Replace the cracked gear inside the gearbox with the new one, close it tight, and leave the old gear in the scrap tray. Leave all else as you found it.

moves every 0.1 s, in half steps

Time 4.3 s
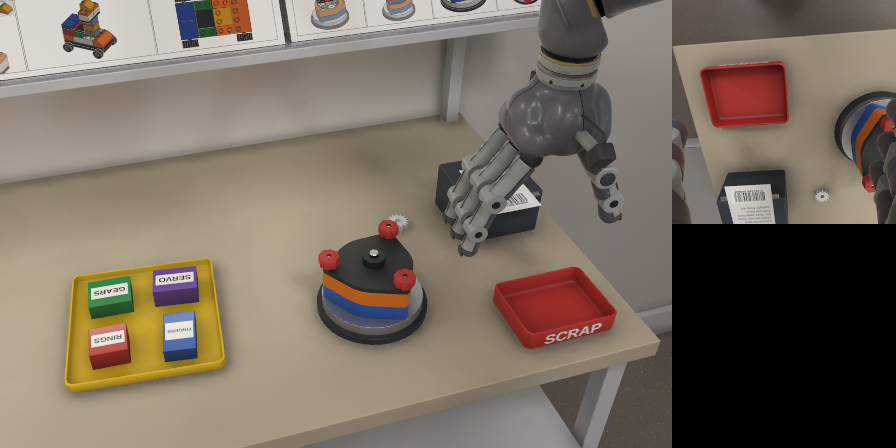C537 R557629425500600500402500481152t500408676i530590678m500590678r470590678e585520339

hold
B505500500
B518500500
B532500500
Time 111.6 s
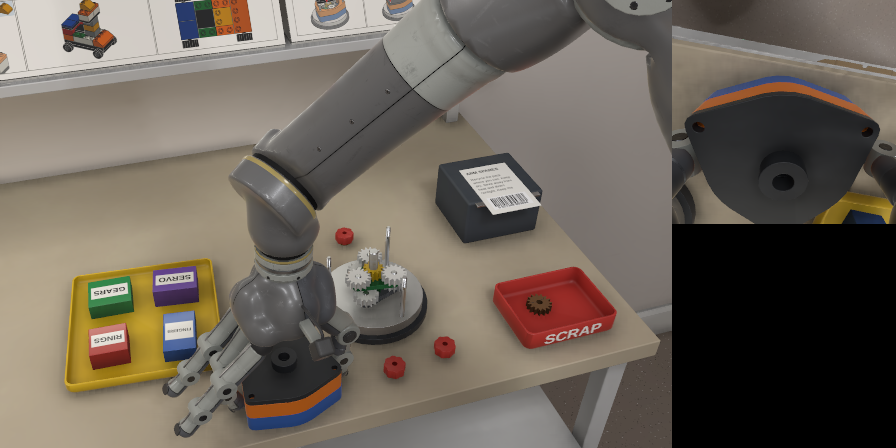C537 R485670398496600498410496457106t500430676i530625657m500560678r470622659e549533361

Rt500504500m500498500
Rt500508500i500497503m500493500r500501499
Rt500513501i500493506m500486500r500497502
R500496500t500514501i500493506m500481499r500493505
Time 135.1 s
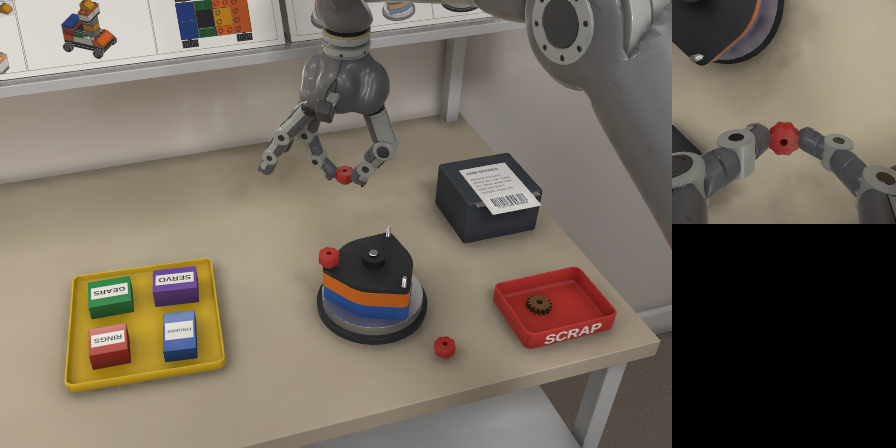C537 R502643469500600500405500532020t500477676i530602673m500520678r470602673e551552385

hold
R511494485500520500500
R522488469500540500500
R532486454500554502500
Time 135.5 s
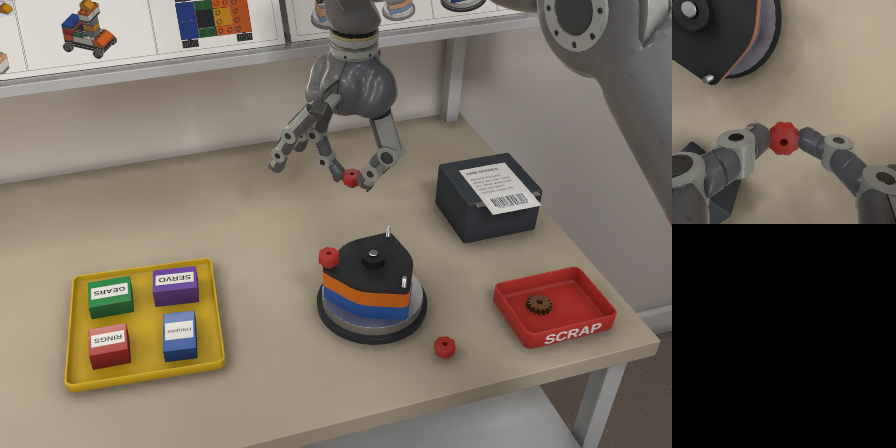C537 R505641465500600501414500551020t500477676i530601674m500520678r470601674e552548382

R539490448500564500500
R541498446498568500500
R537504448498566500500
R534510454498558500500
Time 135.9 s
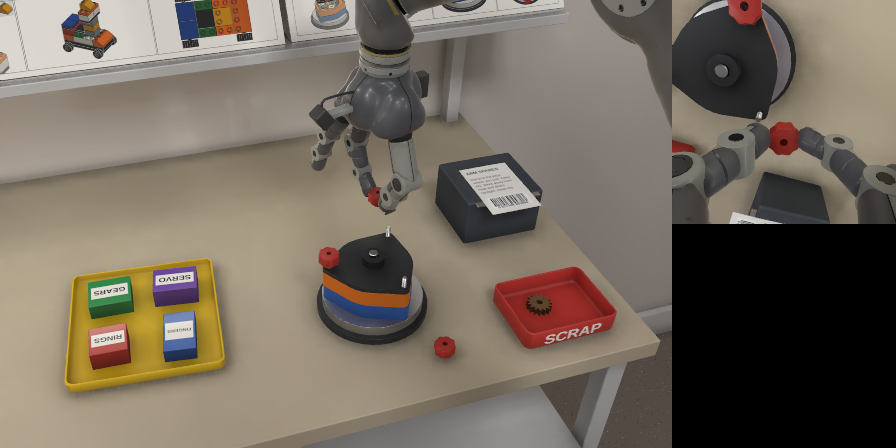C537 R514641453499600500450499586020t500477676i530601674m500520678r470601674e555536372

R526512465500544498500
R515508479500524498500
hold
R502502500
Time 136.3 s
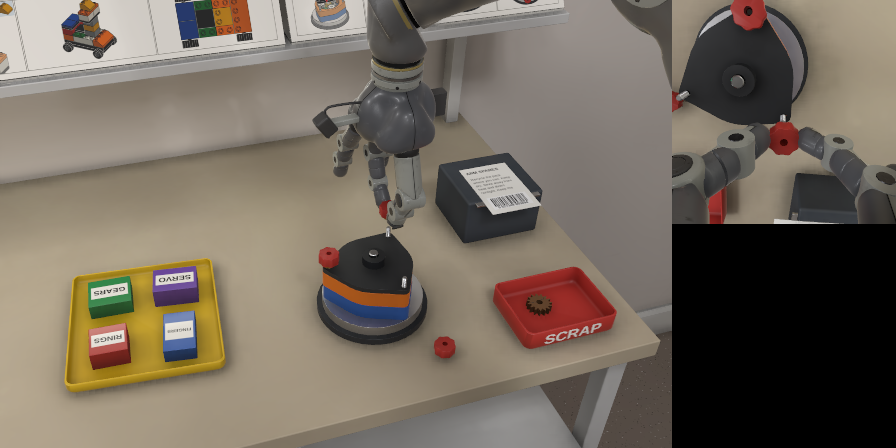C537 R517643449500600501464499593020t500477676i530600674m500520678r470600674e556533367

hold
hold
hold
R498510500t500508497m500488496
R498520498t500510496i500498501m500485494r500498501
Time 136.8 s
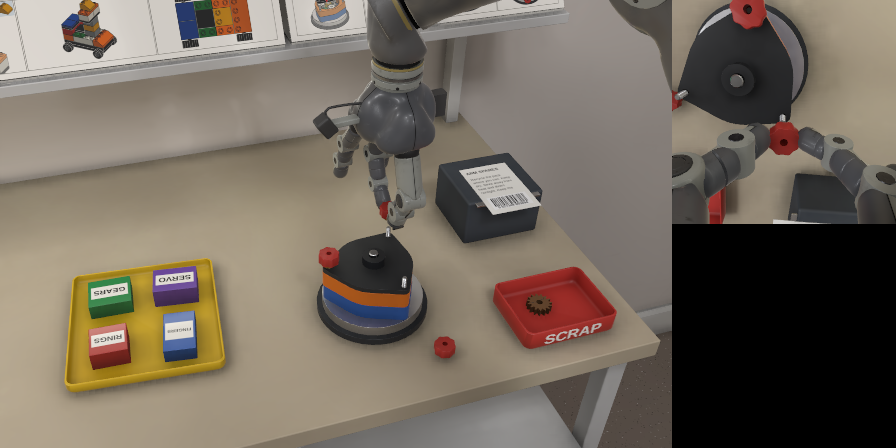C537 R517644449500600500464500593020t500477676i530601674m500520678r470600674e556534368

R498522498i500496502r500496502
R500518500i500496502r500496502
R500516500i500496502m500485495r500496502
R500516500500508500500
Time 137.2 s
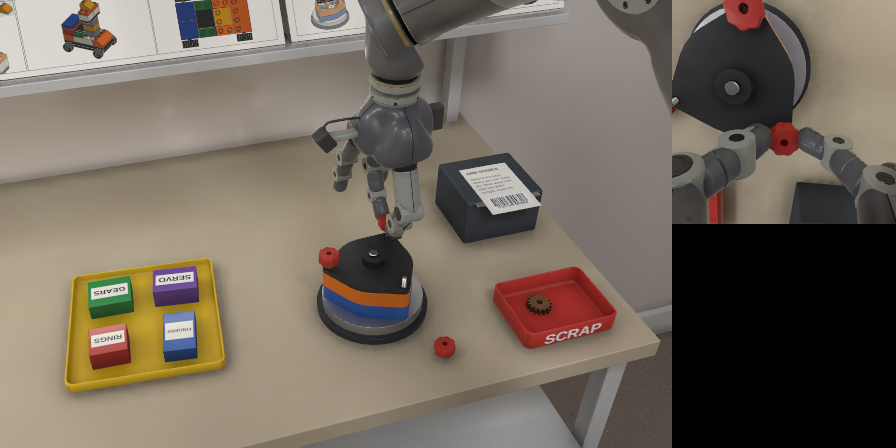C537 R517648449500600500464500593019t500478675i530597676m500520678r470597676e555535369

R500510500500546500500
R500504500500586502500
R500500500500604502500
R500500500500606500500
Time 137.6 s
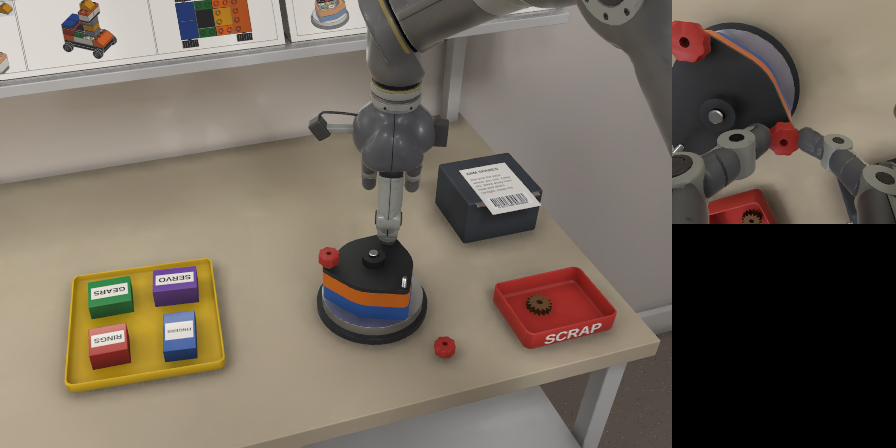C537 R517650449499600500518500598019t500478675i530595676m500520678r470595676e551536368

R498498500500606500500e463508482
R498498500500606500500
R498498498500606500500
R498498498500598500500
